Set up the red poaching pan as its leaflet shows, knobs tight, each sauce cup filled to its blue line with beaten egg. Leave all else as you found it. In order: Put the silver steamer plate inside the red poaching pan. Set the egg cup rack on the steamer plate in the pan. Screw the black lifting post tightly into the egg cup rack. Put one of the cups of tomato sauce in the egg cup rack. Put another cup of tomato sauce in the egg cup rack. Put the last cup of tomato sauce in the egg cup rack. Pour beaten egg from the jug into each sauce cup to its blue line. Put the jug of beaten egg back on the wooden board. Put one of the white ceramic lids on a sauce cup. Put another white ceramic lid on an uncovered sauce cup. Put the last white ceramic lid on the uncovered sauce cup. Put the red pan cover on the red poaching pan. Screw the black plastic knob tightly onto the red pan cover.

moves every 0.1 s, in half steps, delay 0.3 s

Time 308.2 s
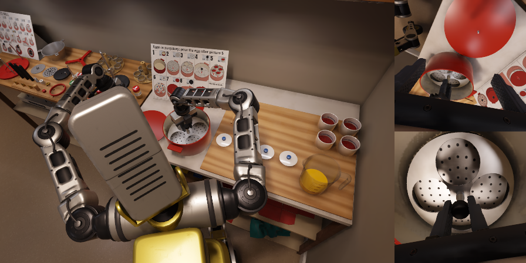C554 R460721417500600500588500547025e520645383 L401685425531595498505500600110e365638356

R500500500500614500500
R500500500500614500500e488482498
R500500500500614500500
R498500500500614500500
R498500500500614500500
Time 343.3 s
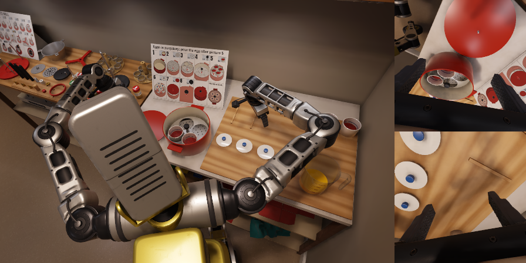C554 R548708416525596508471499596090e575650352 L401685425531595498505500600110e365638356

R616506501501496496500
R616506501503496496500
R615506503
R615506503503498496500
R616506501501496496500
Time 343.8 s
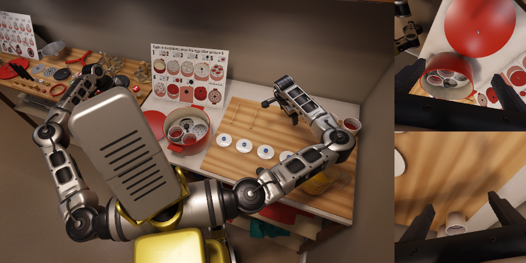C554 R576709417529595509468500595090e581653342 L401685425531595498505500600110e365638356

R612506500501496496500
R595504503e491496515
R571504503501498496500
R538500503
hold
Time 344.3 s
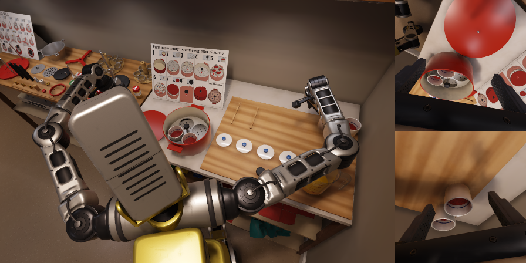C554 R607711417530595511465500594090e582655340 L401685424531595498505500600110e365638356

hold
hold
R509528504
R519554508
R523566510500500500500
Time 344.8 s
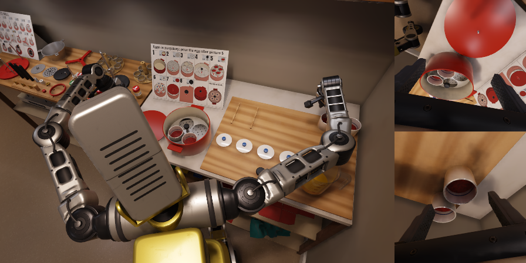C554 R619712418532594512464500593090e581654342 L401685424531595498505500600110e365638356

R521560510
R515546507
R511532504
R506516501
hold
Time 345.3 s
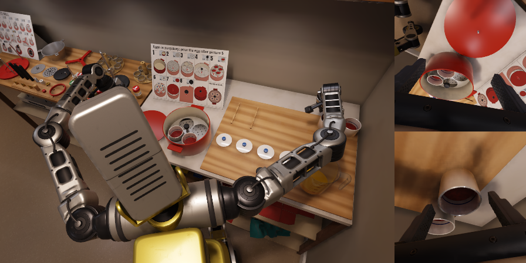C554 R624724419532594512464500593090e578658348 L401685425531595498505500600110e365638356

hold
R500500500500500500460
R500500500500500500460
R500500500500500500460
R500500500500500500490
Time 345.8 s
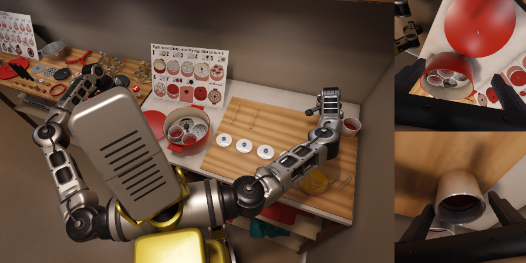C554 R625728420532594512464500593090e577660350 L401685424531595498505500600110e365638356

R500500500500500500490
R500500500500500500490
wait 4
R500468500
R498434500
R490406500
R476398500
R453404502500502500500
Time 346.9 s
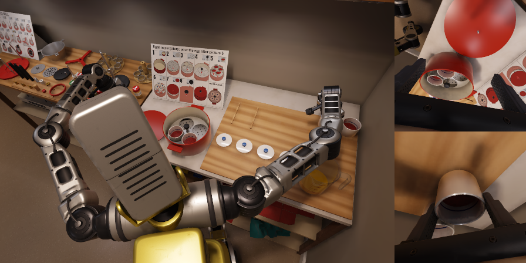C554 R625724420532594512464500593073e577659349 L401685425531595498505500600110e365638356

R429420501
R406448501500504500500
R394472501500504500500e505484485
R388490502500504500500e501488496
R384498501
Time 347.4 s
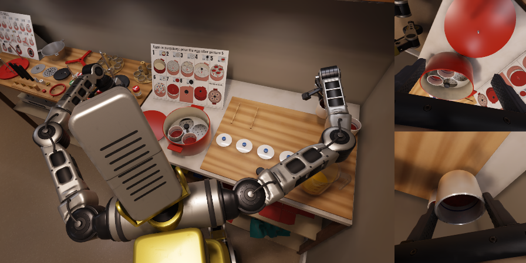C554 R613701420532594512465500594073e581652343 L401685425531595498505500600110e366638356

R384502501498504502500
R384502501498504502500
R384502501500504502500
R384502501
R384500501500504500500
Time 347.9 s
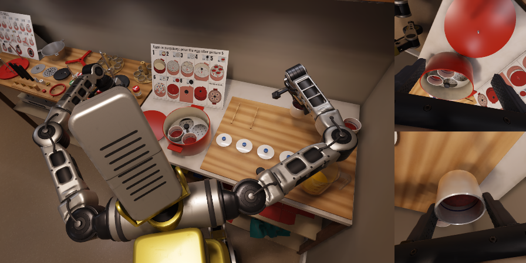C554 R587698420533594511468500595073e581650343 L401685425531595498505500600110e366638356

R386500501
R386500499500504502500e463482546
R386500499500504502500
R388498502
R386500501500502500500
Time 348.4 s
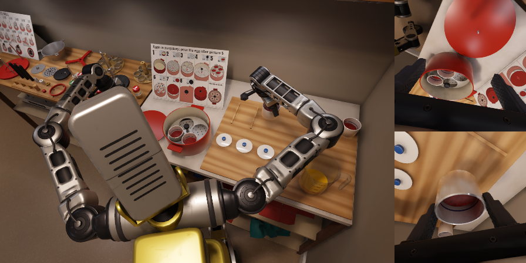C554 R553698420533594510472500596073e574648352 L401685425531595498505500600110e366638356

R386500501500504500500
R388500500500504500500
R388498500500504502500
R386500501e420492546
R386500501500502500500e413490543
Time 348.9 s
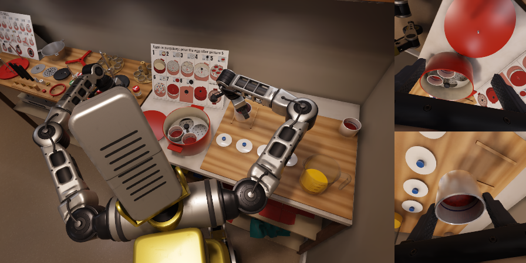C554 R523698420534594509475500597073e561644366 L401685425531595498505500600110e366638356

R388500502500504500500e408492538
R388498502
R390498500500504500500
R409500499
R431500500
